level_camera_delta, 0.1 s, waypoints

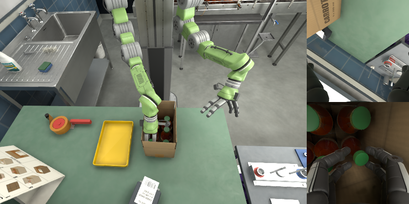R -47 769 300, -3 94 -34, -8 -34 -94, 29, tips 19 -22 147, 18 22 147, -18 23 147, -18 -22 146. L 287 668 377, -27 79 -56, 85 46 24, 126, tips 19 100 127, 18 -102 129, -18 -100 130, -18 102 129. Base. Camera 897, -4 82 58, 100 5 0

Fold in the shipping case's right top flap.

R500469501500500500499t500501499i500499500m500499500r500498500 L500500500500500499500t500501499i500500500m500498499 B501499500
